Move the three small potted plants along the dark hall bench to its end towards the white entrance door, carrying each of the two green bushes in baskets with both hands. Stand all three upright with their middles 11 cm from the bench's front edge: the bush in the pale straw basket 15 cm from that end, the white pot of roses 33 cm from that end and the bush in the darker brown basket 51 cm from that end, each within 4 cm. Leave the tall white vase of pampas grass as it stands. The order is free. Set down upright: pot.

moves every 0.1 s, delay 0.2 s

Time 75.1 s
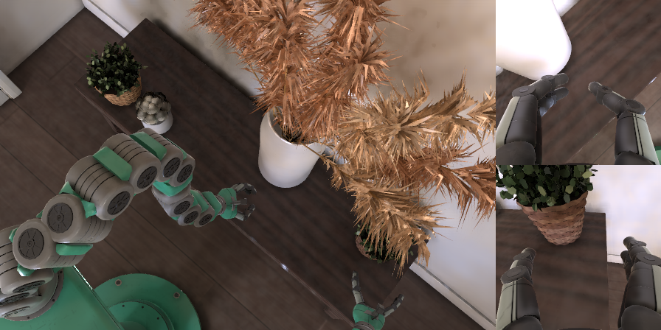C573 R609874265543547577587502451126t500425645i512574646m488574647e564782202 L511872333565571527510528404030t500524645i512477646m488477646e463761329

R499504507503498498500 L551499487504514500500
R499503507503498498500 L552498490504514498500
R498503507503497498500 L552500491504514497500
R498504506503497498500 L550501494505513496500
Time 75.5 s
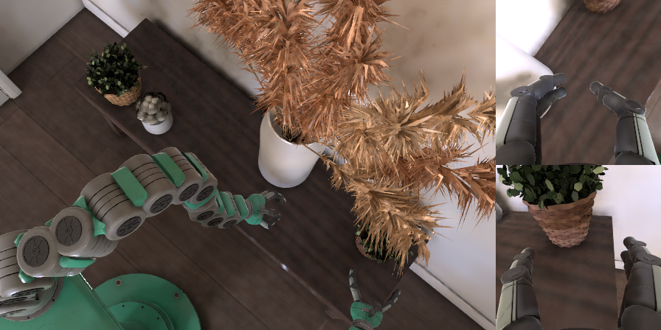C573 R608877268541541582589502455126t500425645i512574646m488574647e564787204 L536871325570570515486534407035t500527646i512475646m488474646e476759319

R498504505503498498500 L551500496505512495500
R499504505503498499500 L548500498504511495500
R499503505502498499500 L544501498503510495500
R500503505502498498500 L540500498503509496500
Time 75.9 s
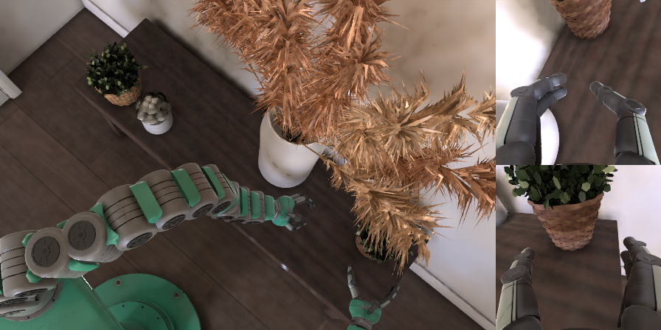C573 R607878271538536585591501459126t500425645i512574646m488574647e563792205 L559870322575566505470541414035t500527646i512474647m488474647e487764314

R500502505 L535500499503508497500
R499502505502499499500 L529502499502507498500
R498502504502499499500 L525500500502506498500
R499503504501498499500 L520500500501505499500
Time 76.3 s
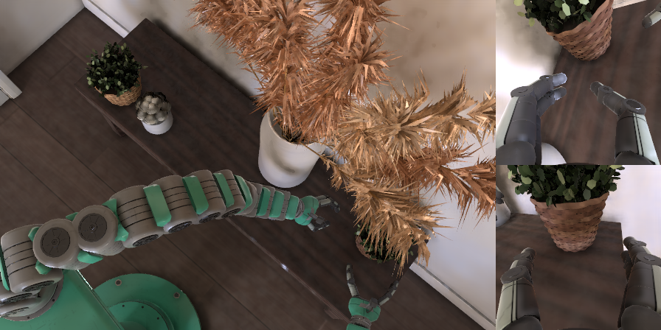C573 R607879273537534587592500461126t500425645i512574646m488574647e563796206 L575870320578563498461546420035t500527646i512474647m488474647e493771314

R499503503501498499500 L515501500501504500500
R499502502 L508501501
L502501502
hold
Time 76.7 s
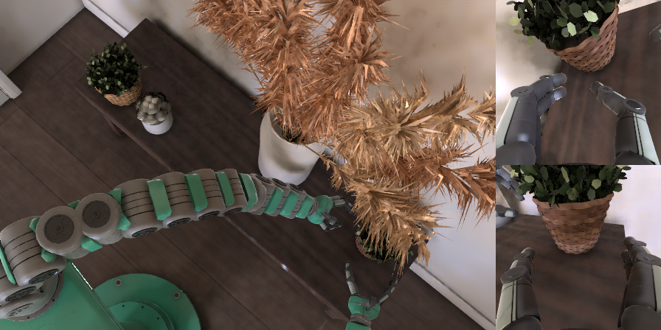C573 R606880275535531588593500463126t500425645i512574646m488574647e563798206 L586870319578562492454548425035t500527646i512474647m488474647e494777316

hold
hold
hold
Rt500498499i500502499m500501499
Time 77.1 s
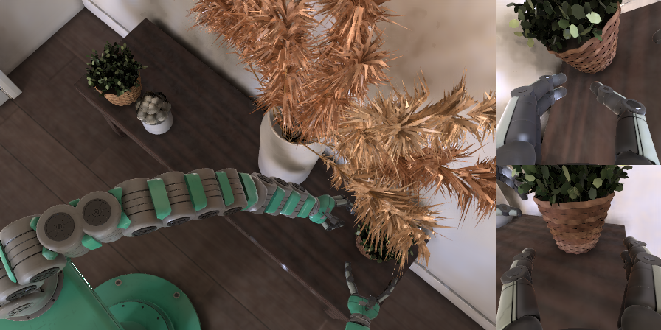C573 R606880275535531588593500463126t500425645i512574646m488574647e563799206 L587870320578562492454548425035t500527646i512474647m488474647e494777316

Rt500491495i500509496m500509496
Rt500482488i500519489m500519489
Rt500477483i500524485m500525485
Rt500480484i500521485m500521485
Rt500488490i500513490
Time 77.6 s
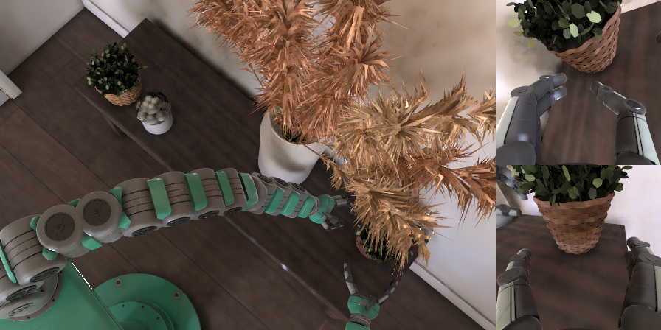C573 R606880275535531588593500463126t500420643i512578645m488578645e563799206 L587870320578562492454548425035t500527646i512474647m488474647e494777316

Rt500495495
Rm500502498
hold
R501500503t500505505i500493504m500494504 L501501500
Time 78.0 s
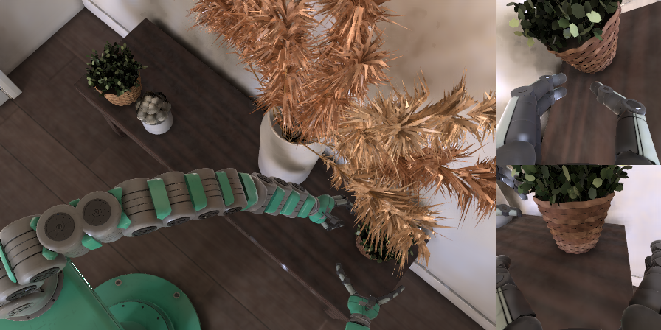C573 R606880275535531588593500463126t500398626i512601629m488602629e563799206 L587870320578562492454548425035t500527646i512474647m488474647e494777316

R504501509t500511510i500487508m500488508 L504502501
R506503516t500503502i500498502m500498502 L507503502
R508503522t500510507i500492505m500491505 L509503503
R511503525t500504503i500497502m500497501 L511504503
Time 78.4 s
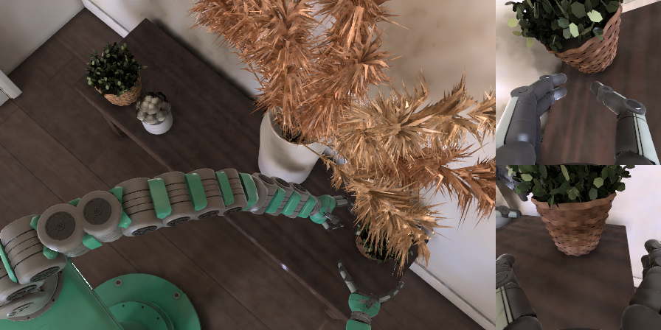C573 R607881278535531589593500463126t500404632i512593634m488595634e563799208 L588871320578562492454548425035t500527646i512474647m488474647e494778317

R512503528t500503503i500497501m500497501 L511505502
R510504527t500501502i500498501m500497502 L510504502
R509504525t500505503i500492504m500492505 L511502502
R508504521t500501501i500498501m500498502 L509503502
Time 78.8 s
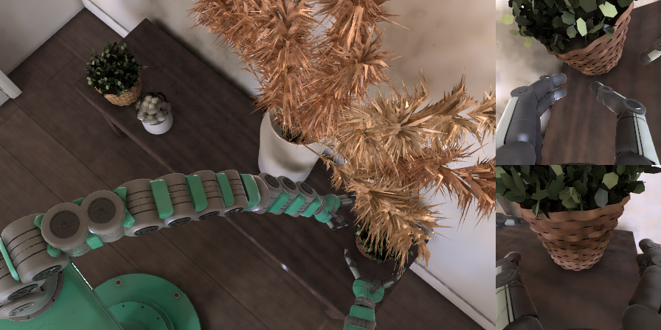C573 R612882289534531589593500464126t500409635i512591636m488591635e563803216 L592873321578562492454548425035t500527646i512474647m488474647e495783317

R507503518 L507504501
R507501514500501500500 L506503503
R505501512i500502499m500501499 L507502501
R502502508
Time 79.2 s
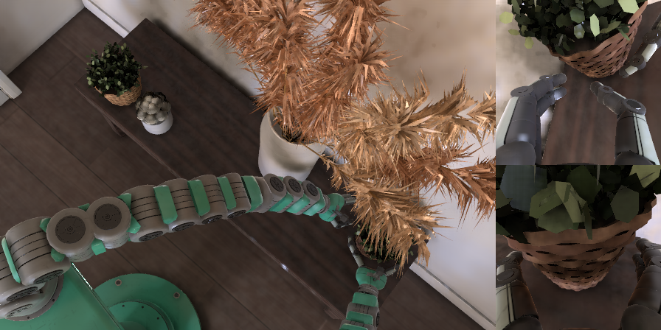C573 R615884298534531589593500464126t500410636i512588638m488588638e562807223 L595874322578562492454548425035t500527646i512474647m488474647e496786316

L502501500
hold
hold
hold
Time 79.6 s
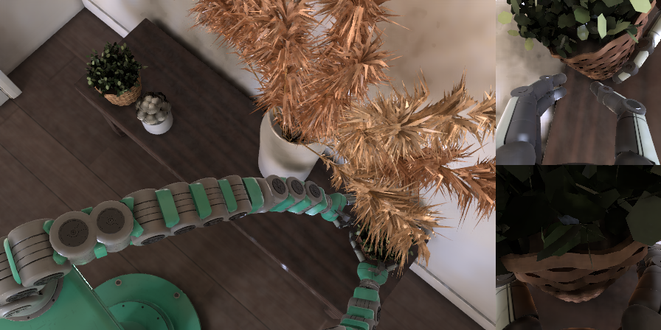C573 R616884300535531589593500463126t500410636i512589637m488589637e561808225 L597874322578562492454548425035t500527646i512474647m488474647e497788315

hold
Rt500504503i500498502m500497502
Rt500510507i500492506m500491506 L501500499
Rt500513508i500488508m500488508 L502500498
Rt500514507i500487508m500488507 L502500498
Rt500512504i500487505m500488505 L502500498
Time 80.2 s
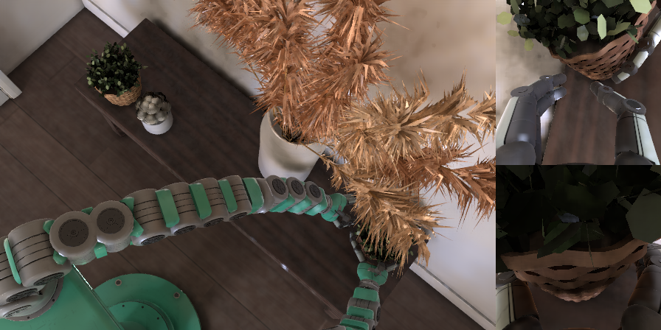C573 R616884300535531588593500463126t500413638i512587639m488587639e561808225 L597874322578562492454548425035t500527646i512474647m488474647e497789315

Rt500497499i500487503m500488503 L503500497
R501500500t500493497i500489501m500490501 L503500496
Ri500492500m500488500 L503500497
Rt500504501i500496501m500497501 L504499498
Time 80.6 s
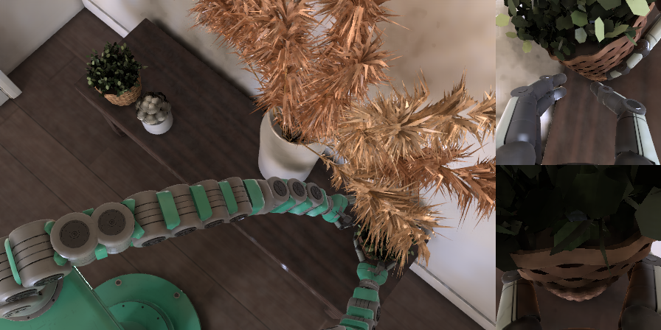C573 R616884300535531588593500463126t500425645i512571646m488572646e561808225 L598874321578562492454548425035t500527646i512474647m488474647e498789314

Rt500517506i500489504m500491503 L504499498
Rt500528509i500480505m500484505 L503499498
Rt500527508i500475505m500480504 L503500498
Rt500531508i500469502m500475501 L503500498
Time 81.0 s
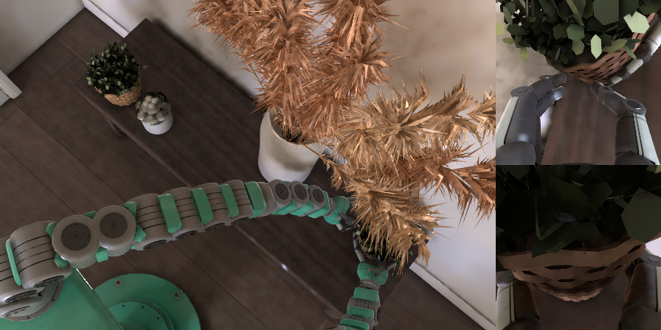C573 R616884300535531588593500463126t500422643i512567647m488564647e561809225 L599874320578562492454548425035t500527646i512474647m488474647e498790312

L503500498
L504500497
Ri500471502 L504500496
L505500494
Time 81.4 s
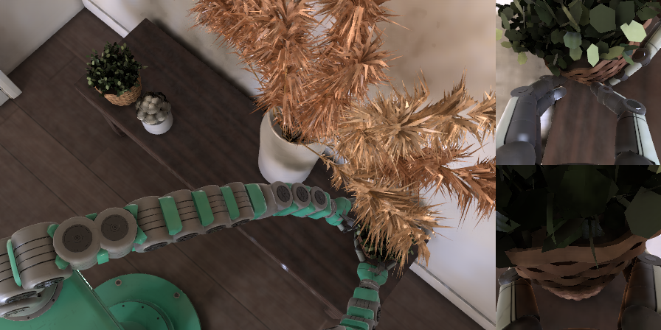C573 R616884300535531588593500463122t500424645i512566647m488562648e561809225 L600874319578562492454548425035t500527646i512474647m488474647e499791311

L505501493
Rt500528507i500468503m500474502
L502501495t500501500
hold
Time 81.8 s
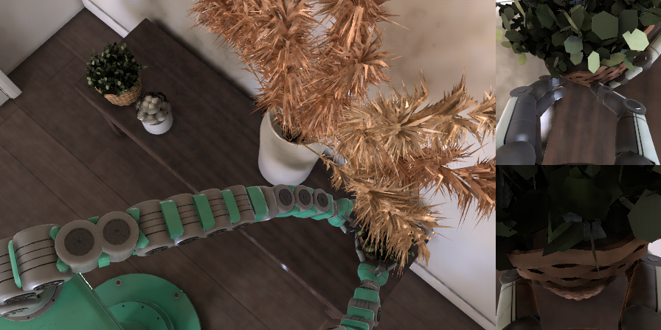C573 R617884300535531588593501463123t500426646i512568646m488564647e561808225 L602874318578562493455548425036t500526646i512473647m488474647e500792309

hold
R496494503 L500495496
R494487504 L498487496t500502500
R489481505500500499500t500526506i500466503m500472502 L493481497499501500500i500501500
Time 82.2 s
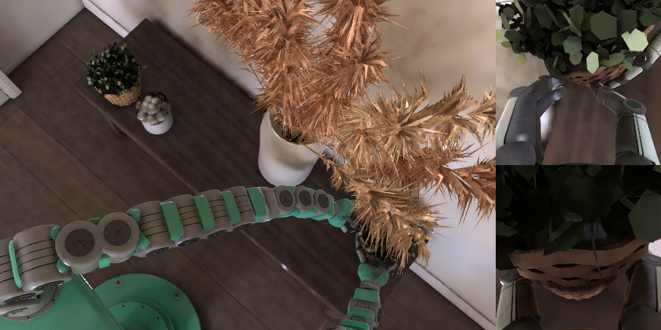C573 R617884299535531588593501462123t500426646i512568646m488564647e562808225 L602874318578562493455549425036t500526645i512473647m488474647e500792309

R483477506 L488477498
R473477508499500499500 L478477501499502500500i500501500
R465478510499501499500 L470479502499503500500t500501501i500501500e485463517
R456484512500501499500 L460485504499503500500
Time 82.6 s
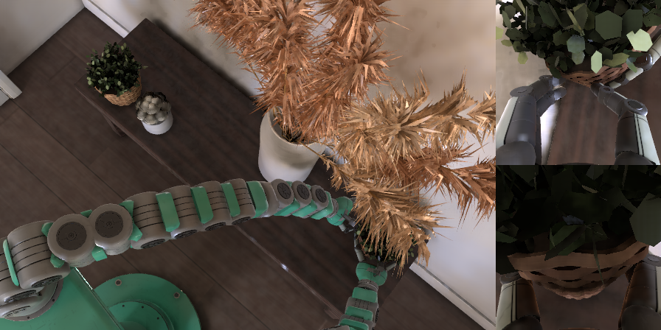C573 R613878300537531588592501461122t500427646i512568646m488564647e561800226 L599867318578562492454549426036t500527645i512474647m488474647e499782312

R449489512500501499500t500524506i500465503m500471502 L454490505499503500500
R445495512 L450496506499503501500
R444497513500500500500 L450498507499504500500
R444498513500500499500 L449501506
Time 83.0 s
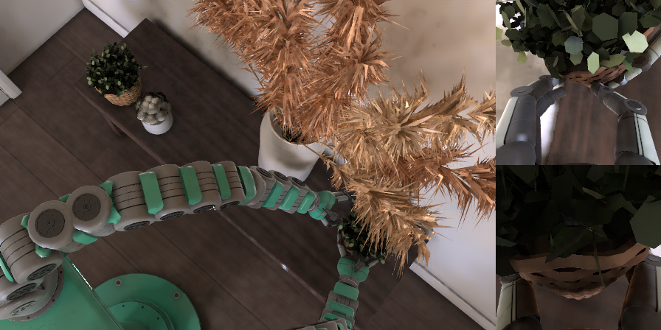C573 R599871302540531586591501458122t500427646i512568646m488564647e555788231 L585861320578561490452549427036t500527645i512474647m488474647e492766319

R443499513500500499500e479498517 L448501506499502501500
R444500512e480501517 L449501505
R444500511 L449501505
R444500511 L448501505
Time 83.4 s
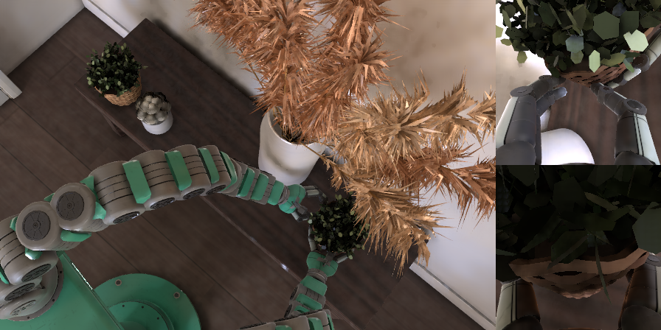C573 R574870306543531585589501455122t500427646i512568646m488564647e546786236 L560860325578561488450549429036t500527645i512473647m488474647e483758325

R445499512500497499500t500523506i500464503 L448502505499500500500
R444500512 L447502505499499500500t500502501
R445499513500496499500 L448501505499498500500
R446499513500495499500 L449501506499497500500i500503499
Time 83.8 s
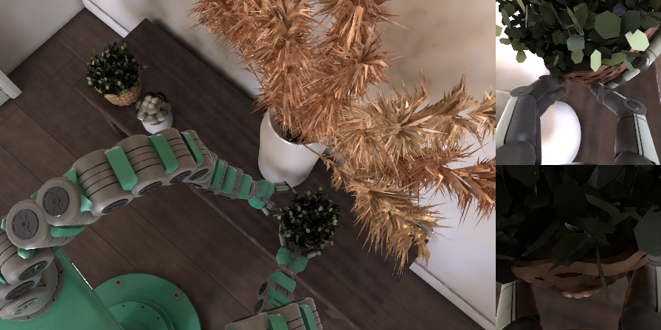C573 R551870309542531585590501456122t500427646i512568646m488564647e537788242 L537860328578562488450549429036t500527645i512473647m488474647e472754333

R446499515500494499500t500522506m500471502e475505518 L448501507499496500500i500503499
R447500517500493499500e474505516 L449501510499495500500
R448500520499492499500e473504518 L449502512499494500500t500502501
R450499525499492499500 L451502517499493500500t500502501
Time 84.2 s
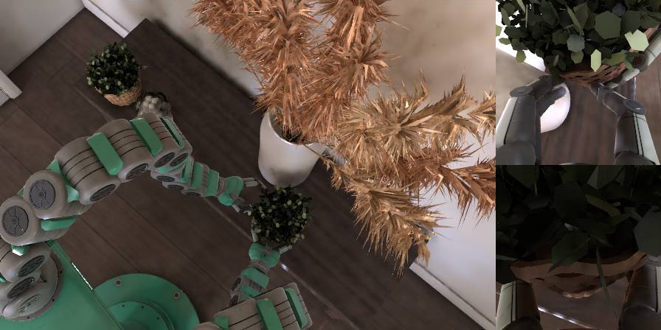C573 R529870314537531588592501460122t500427646i512568646m488564647e527790249 L515859332578562491453549426036t500527645i512473647m488474647e459753340

R451499530500491499500 L452502520499492500500
R455499535500490499500t500521505i500463503m500470502 L456501525500491500500i500503500
R458499539500489499500 L458501529500490499500
R461499543499488500500 L461501532500489499500
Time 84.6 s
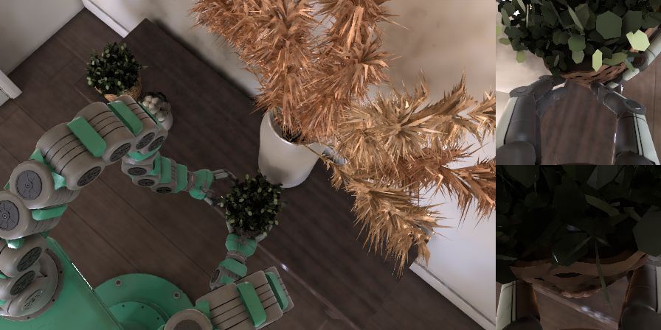C573 R512870321529531590595501469122t500426646i512568646m488564647e516791259 L496860338578562498460548422036t500527646i512474646m488474647e444754349

R462499545499488499500 L463502533500489500500
R465498546500487499500 L465501534500488500500t500502500
R465498547500486499500 L466501534500487500500
R467498547500486498500 L468501535500486500500
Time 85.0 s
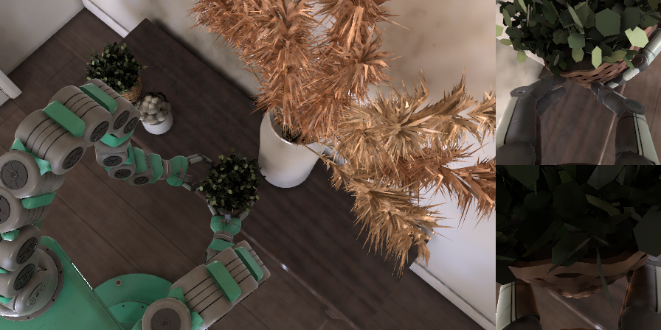C573 R494871340513531594599501486122t500426645i512568646m488563647e504789274 L475860353578562511474549417036t500527646i512474647m488474647e427755359

R467498546500486498500 L469501533500486500500
R469500544499486498500 L471503531500486500500
R471503539499487499500 L475507528500487500500
R474508535500488498500 L478511524500489500500
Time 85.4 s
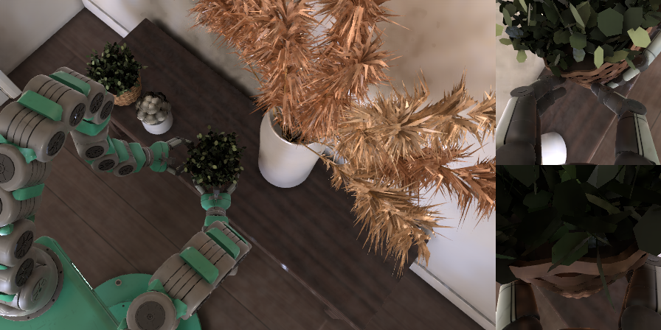C573 R482871359494530595600501506122t500426645i512568646m488563647e494787287 L460860368574561526491549413037t500528645i512474647m488474647e411756366

R477512530500490498500 L482515521500490500500
R481515524500492498500 L486518517500492500500
R483517519500493499500 L490520513500494501500
R487516513501495499500 L494519509501496501500t500501501
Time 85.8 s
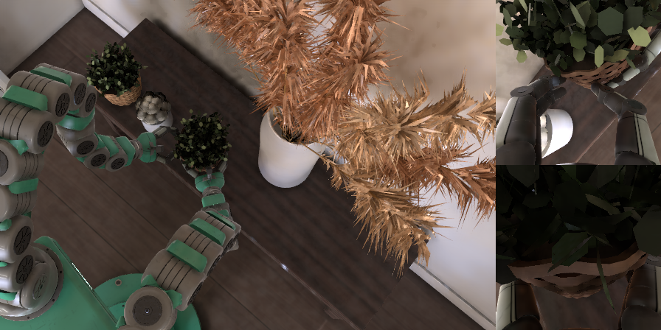C573 R472875374479531593598501522122t500426645i512568646m488563647e488791296 L450864380569561538505548413037t500528645i512474647m488474647e401760370

R489514509501497498500 L497518505501497500500
R491512505 L499516502500498500500
R493510502e498510501 L501513500
R495505501t500521506i500462503m500470502e500505501 L502507500
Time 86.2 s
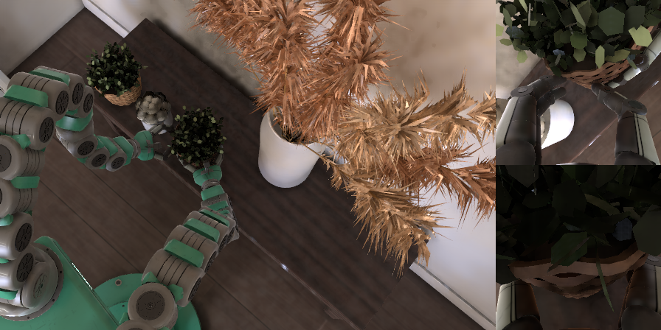C573 R469882380472531591596501528122t500426645i512568646m488563647e485800299 L446871384566561543511549413037t500528646i512474647m488474647e397768373

R495503500e498502501 Lt500501500
Re497502501 Li500506499
R495502500
Rt500516505i500473503m500478502 L502501499i500507499
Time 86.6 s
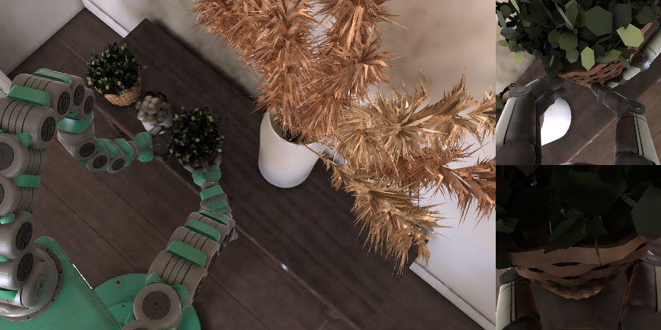C573 R468884380473531591596500529122t500426645i512567647m488563647e485802299 L445874384566562543512548413038t500527646i512471647m488474647e397771373

Rt500505502i500491502m500493501 L496499498
R495501500500499500500t500499500i500501500m500501500 L489497497i500508499
R497499501500499500500t500499500i500502500m500502500 L480495495t500499500
R499498502t500499500i500502500m500502500 L473494494
